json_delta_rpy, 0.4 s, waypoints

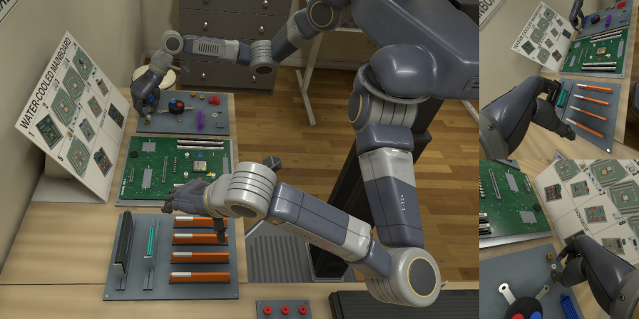R 584 -221 29, 0 0 -100, 77 64 0, 11, tips 15 29 124, 15 65 125, 6 44 74, -9 40 66, -21 39 60. L 413 309 192, 0 0 -100, -71 70 0, 96, tips 15 12 123, 21 -106 124, 4 -106 125, -13 -107 122, -28 -104 102. Base. Camera 424 746 825, -12 -69 -72, -99 6 10

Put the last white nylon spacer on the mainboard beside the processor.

{"right": {"position": {"x": 0.0, "y": 0.0, "z": -14.0}, "rotation": {"roll": -0.1, "pitch": -0.3, "yaw": 0.5}, "thumb": {"thumb_x": 0.1, "thumb_y": -0.2, "thumb_z": 0.1}, "index": {"index_x": -0.2, "index_y": 0.2, "index_z": 0.0}, "middle": {"middle_x": -0.1, "middle_y": 0.0, "middle_z": 0.3}, "ring": {"ring_x": 0.0, "ring_y": 0.0, "ring_z": 0.1}, "little": {"little_x": 0.2, "little_y": 0.8, "little_z": -0.2}}, "left": {"position": {"x": 0.2, "y": 0.5, "z": -0.7}}, "base": {"forward": 0.0, "left": -0.1, "turn_left": 0.0}}
